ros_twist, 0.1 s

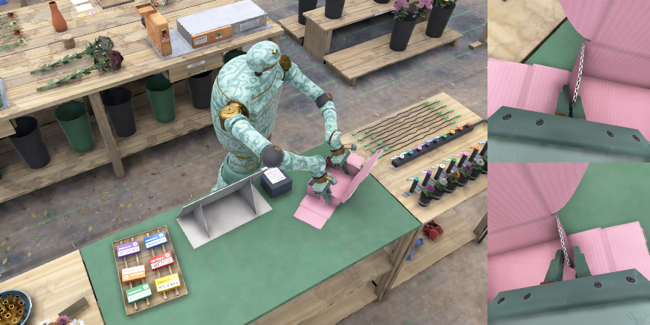R 576 -189 42, 46 -3 -89, -8 -100 0, 20. L 587 43 18, 54 -4 -84, -7 -100 0, 2. Base. Camera 856 -1459 1632, -35 59 -73, 87 50 -1

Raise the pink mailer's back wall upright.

right_twist: {linear: {x: 0.005, y: -0.008, z: 0.017}, angular: {x: 0.04, y: 0.27, z: -0.01}}
right_gripper: {position: 0.020}
left_twist: {linear: {x: 0.000, y: 0.000, z: 0.000}, angular: {x: 0.00, y: 0.00, z: 0.00}}
left_gripper: {position: 0.000}
cmd_vel: {linear: {x: 0.000, y: 0.000}, angular: {z: 0.00}}
